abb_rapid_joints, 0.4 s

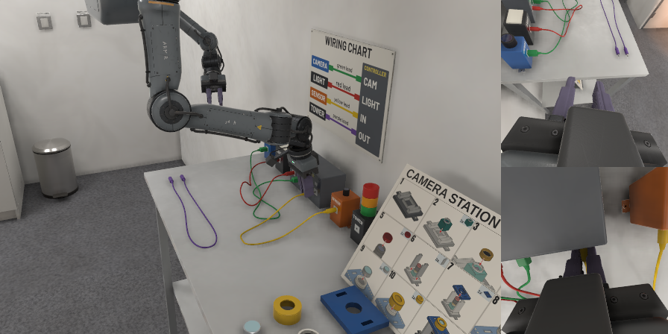R joints -10 9 9 89 -27 -66 23, 397 -334 54, 21 -2 -98, -7 -100 0, 11. L joints 52 58 -95 88 -44 37 7, 333 216 182, -26 -78 -57, -95 31 0, 30. Torso joints 693. Base. Camera -268 -1335 685, 39 82 -42, 90 -44 -1
T_ROB_R: MoveAbsJ [-9.9,8.7,9.4,89.2,-26.8,-66.2,23.2], vmax, fine, tool0;
T_ROB_R: g_MoveTo 11.4;
T_ROB_L: MoveAbsJ [51.7,57.9,-95.1,87.7,-44.0,37.3,7.3], vmax, fine, tool0;
T_ROB_L: g_MoveTo 29.9;
Set_torso [693.5];
Set_base [0.0,0.0,0.0];

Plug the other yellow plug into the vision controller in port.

T_ROB_R: MoveAbsJ [-7.4,8.8,9.3,87.6,-26.8,-66.6,23.0], vmax, fine, tool0;
T_ROB_R: g_MoveTo 0.3;
T_ROB_L: MoveAbsJ [51.9,57.7,-95.1,87.5,-44.1,37.4,7.3], vmax, fine, tool0;
